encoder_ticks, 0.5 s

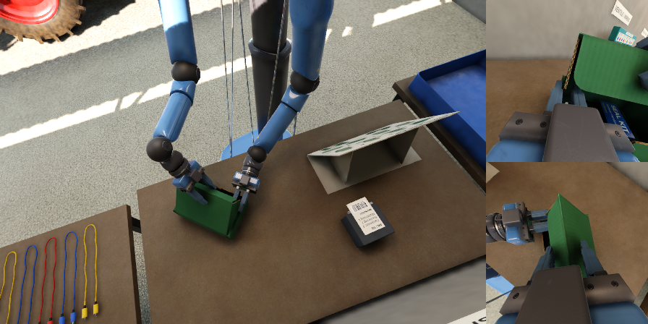R joints -26 20 78 32 -80 -77, 519 128 976, 4 59 -80, 97 16 17, 52. L joints -12 -14 74 -135 -35 145, 493 224 907, 97 22 -6, 22 -97 4, 20. Torso joints 811. Base. Camera 617 442 1717, -32 -33 -89, -55 83 -11
1750,2277,2936,2407,1143,1177,52,1916,1885,2887,512,1645,3693,20,811,0,0,2048

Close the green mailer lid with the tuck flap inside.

1746,2261,2948,2399,1169,1171,52,1791,1784,2980,651,1557,3597,20,810,0,0,2048
